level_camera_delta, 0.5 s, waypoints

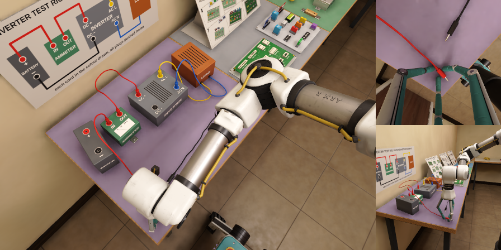R -75 807 113, 0 100 0, 83 0 -56, 25, tips 0 -18 200, 16 10 199, -17 10 200. Base. Camera 819, 3 88 47, 100 -3 0

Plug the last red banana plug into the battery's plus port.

R500501503501500500495t500504500i497498501m504497500
